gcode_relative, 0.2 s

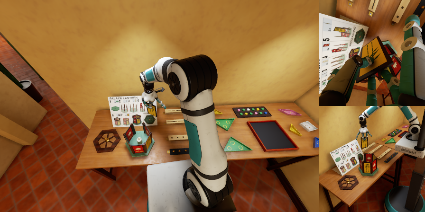R 576 167 1159, -1 -2 -100, -81 59 0, 1, tips 0 -7 145, 100 -33 140, 5 7 147, -6 7 148, -89 -29 145. Base. Camera 20 178 1816, 64 -8 -76, -13 -99 0

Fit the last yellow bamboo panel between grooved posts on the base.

G91 G1 X-15.9 Y43.3 Z12.8 A0.1 B0.3 C14.1 S7.4
M100 (middle) -0.2 -0.6 -0.9
M100 (ring) -0.1 0.4 1.0
